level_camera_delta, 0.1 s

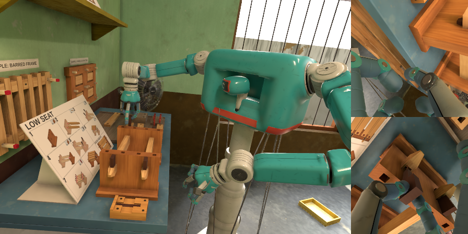R -181 308 893, 1 100 -2, 100 -1 2, 6, tips 0 -9 123, 75 0 122, 0 10 123, -75 0 122. L 79 425 576, -61 68 40, -79 -52 -32, 6, tips 0 0 123, 19 0 91, 0 -19 91, -19 0 91. Base. Camera 505, 3 31 95, 99 -10 0

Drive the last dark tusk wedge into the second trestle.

R499510498500500500494t500511493i501500500m500483490r500500500 L500500500500500500499t500500500i499500501m500499500r501500501
